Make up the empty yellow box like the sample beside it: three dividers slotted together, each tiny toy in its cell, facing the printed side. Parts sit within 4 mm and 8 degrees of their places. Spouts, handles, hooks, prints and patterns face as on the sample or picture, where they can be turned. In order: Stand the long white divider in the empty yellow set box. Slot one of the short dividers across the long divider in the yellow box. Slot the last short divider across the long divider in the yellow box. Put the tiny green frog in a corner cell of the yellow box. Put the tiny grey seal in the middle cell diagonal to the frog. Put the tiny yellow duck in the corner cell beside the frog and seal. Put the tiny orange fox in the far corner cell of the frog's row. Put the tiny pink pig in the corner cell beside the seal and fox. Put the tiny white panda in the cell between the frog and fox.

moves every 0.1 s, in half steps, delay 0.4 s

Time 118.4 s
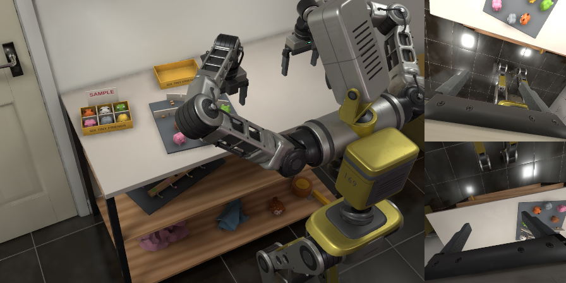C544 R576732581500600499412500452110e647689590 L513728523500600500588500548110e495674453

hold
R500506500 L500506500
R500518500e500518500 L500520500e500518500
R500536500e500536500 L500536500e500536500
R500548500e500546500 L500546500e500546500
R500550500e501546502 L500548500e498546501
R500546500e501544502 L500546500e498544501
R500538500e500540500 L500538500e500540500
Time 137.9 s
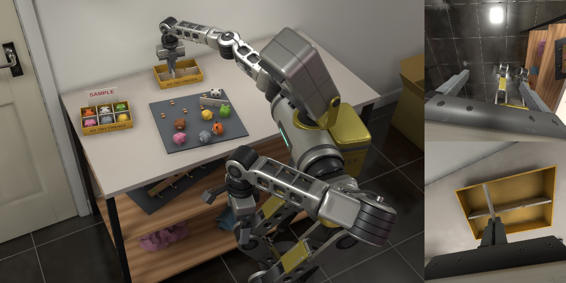C544 R461797665500600500595500533003e519736623 L519743431500600500480500598110e581690393

R500516500
R500518500
hold
hold
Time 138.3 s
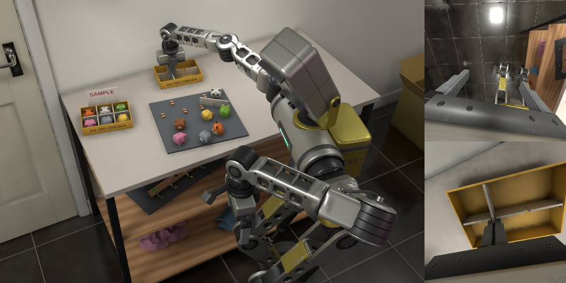C544 R461803665499600500595501532003e518738622 L520743431500600500480500598110e581690393

R500510500499500498512
R500496500
R500460500
R506422498500498500500e516462510
R518430484500490500500
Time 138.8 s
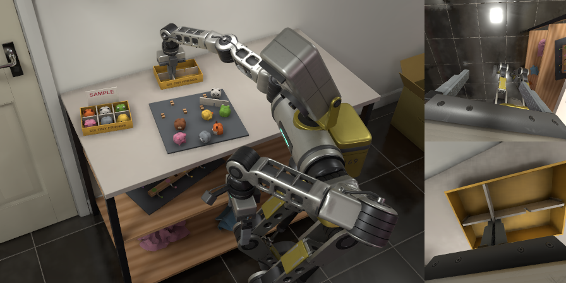C544 R461803665500600500595500532005e518738622 L520744431500600500480500598110e581690393

R533460471500482500500
R546480461500474500500
R557490449500466500500
R565498440500460500509
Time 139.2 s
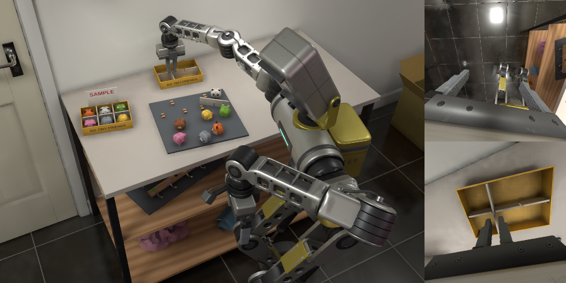C544 R462791664500600500593500536015e523732625 L519743431500600500480500598110e581690393

R570504436500456500500
R574504433497456499500
R574504433497456499500
R574506433499456498500
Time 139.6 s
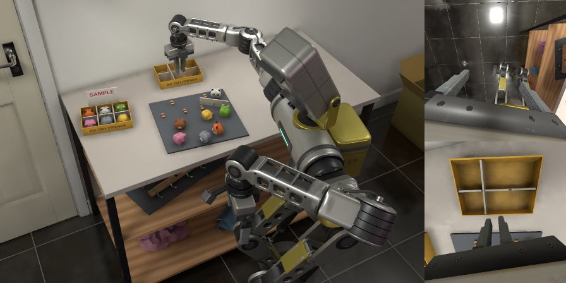C544 R474789653500600501582500557025e544739633 L519743431500600500480500598110e581690393

R574506433499456498500
R574506433497456499500e574504494
R574506433497456499500e571486493
R570504436499458498500e566488490
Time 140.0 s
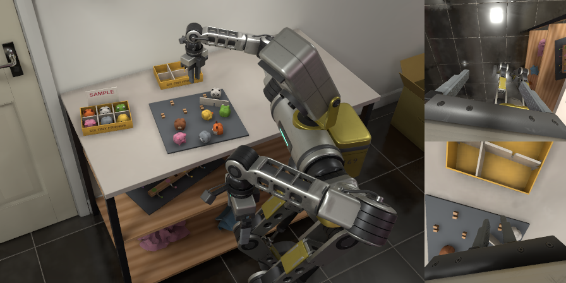C544 R490790639499600501560500580024e561748634 L519743431500600500480500598110e581690393

R555504447499466498500e551492490
R537504465497476499500e531490492
R519502481497488497500
hold
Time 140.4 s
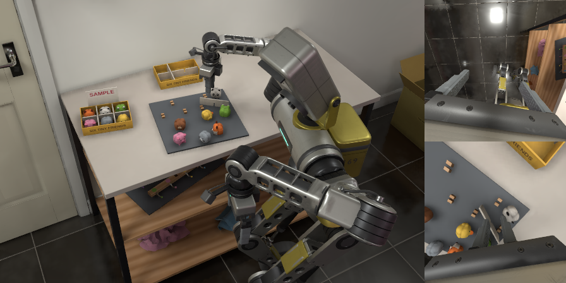C544 R505790625499600501532499595024e577748632 L519743431500600500480500598110e581690393

hold
R500500500500500500500
hold
hold
